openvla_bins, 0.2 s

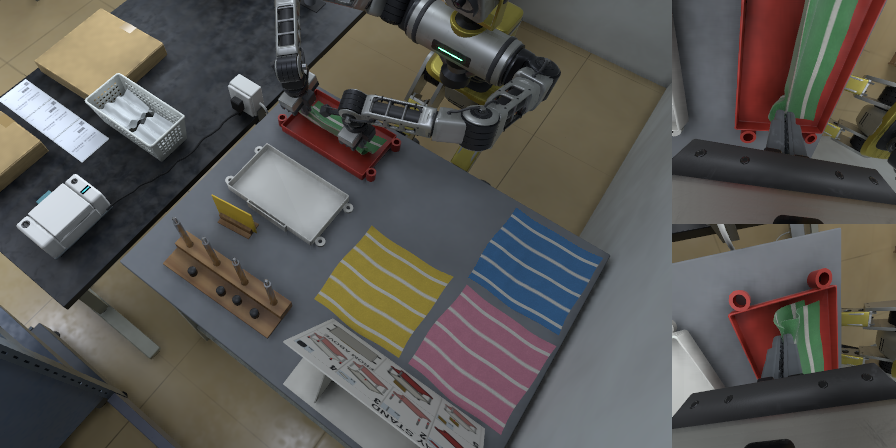R -85 -323 1467, 14 27 95, 58 -81 14, 3. L 69 -223 1416, 14 27 95, 57 -81 14, 2. Base. Camera 1236, -1 -45 -89

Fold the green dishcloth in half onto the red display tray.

133 116 120 122 124 130 13 133 115 120 123 125 130 13 128 128 128
